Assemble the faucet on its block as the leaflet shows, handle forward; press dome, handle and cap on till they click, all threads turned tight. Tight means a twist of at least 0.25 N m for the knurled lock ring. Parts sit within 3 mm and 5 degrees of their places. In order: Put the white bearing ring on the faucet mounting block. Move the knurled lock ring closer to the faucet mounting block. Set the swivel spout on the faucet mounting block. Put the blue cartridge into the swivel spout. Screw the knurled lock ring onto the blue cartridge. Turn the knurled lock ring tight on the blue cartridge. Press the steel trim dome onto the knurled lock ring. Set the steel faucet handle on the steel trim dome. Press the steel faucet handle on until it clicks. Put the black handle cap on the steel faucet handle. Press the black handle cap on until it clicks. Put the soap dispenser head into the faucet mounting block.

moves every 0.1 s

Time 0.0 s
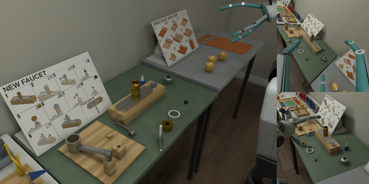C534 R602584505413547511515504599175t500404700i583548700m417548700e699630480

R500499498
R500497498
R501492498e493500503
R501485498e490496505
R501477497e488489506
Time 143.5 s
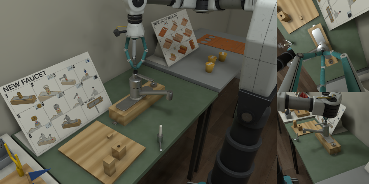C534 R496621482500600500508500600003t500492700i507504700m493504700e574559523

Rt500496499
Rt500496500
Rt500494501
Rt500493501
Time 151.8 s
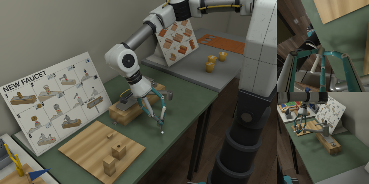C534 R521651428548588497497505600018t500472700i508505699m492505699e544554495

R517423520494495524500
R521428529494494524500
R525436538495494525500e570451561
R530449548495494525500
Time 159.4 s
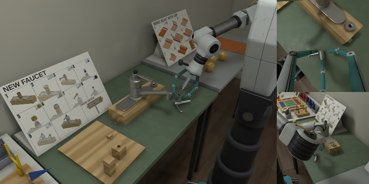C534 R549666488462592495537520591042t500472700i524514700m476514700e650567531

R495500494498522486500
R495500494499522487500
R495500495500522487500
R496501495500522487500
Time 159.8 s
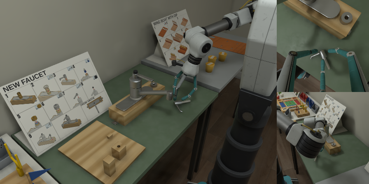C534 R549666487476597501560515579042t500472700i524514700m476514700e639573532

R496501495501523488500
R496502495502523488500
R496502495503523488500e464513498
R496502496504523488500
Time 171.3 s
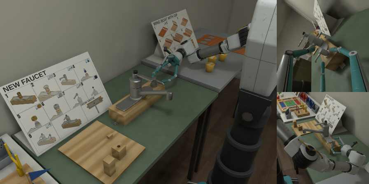C534 R526654517438525426511597524062t500461699i532518700m468518699e637597519

R505478502526503496500
R505479501526503496500
R505479501526503496500
R505479501525503496500
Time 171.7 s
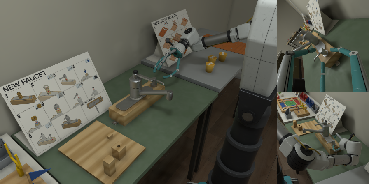C534 R527648520437549440517584552060t500463699i532519699m468518699e649586523

R505479501525503495500
R505480502526502495500
R505480502526502495500
R505481502526502495500
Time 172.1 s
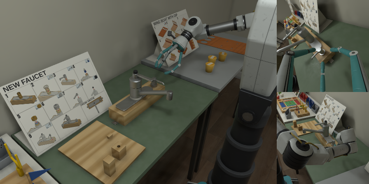C534 R529644522439567458522565572060t500463699i532519699m468518699e657574526

R505481502525502495500
R506482502525501494500
R506486502523501495500
R504491502518501496500
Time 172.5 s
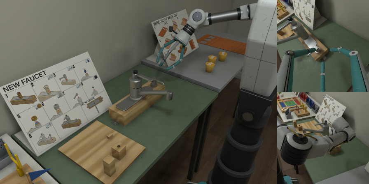C534 R531639524442579479527542587060t500463699i532519699m468518699e660565528

R502496500511501497500
R501499500506500498500
hold
hold
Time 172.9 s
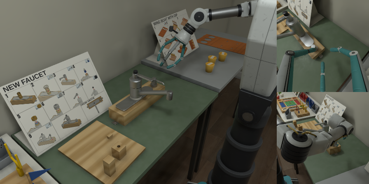C534 R532639526444582488528533590060t500463699i532519699m468518699e660563528

hold
hold
hold
hold
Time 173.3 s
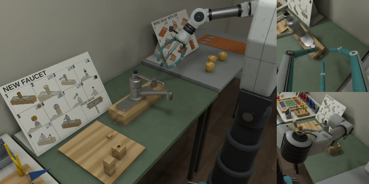C534 R532639526444582488528532590060t500463699i532519699m468518699e660563528

hold
hold
hold
hold
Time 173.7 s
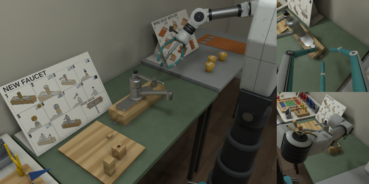C534 R532639526444582488528532590060t500463699i532519699m468518699e660563528

done
